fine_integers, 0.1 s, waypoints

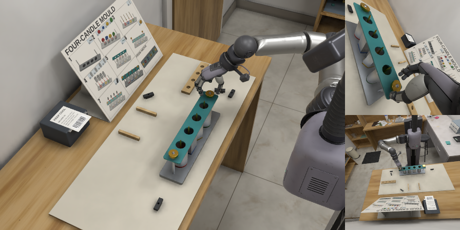R 440 -218 133, 0 0 -100, 91 41 0, 42, tips 12 11 105, 20 66 106, 6 66 105, -9 34 56. Base. Camera 123 739 1063, 30 -63 -72, -90 -43 0
43979,-21761,13309,17035,26366,17,4171,1223,1139,10470,2022,6586,10564,554,6554,10526,-850,3388,5563,0,0,0

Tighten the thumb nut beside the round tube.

44007,-16041,15660,10512,29591,26,4010,1243,1223,10466,2036,6656,10577,552,6584,10530,-849,3390,5579,5,2,-3
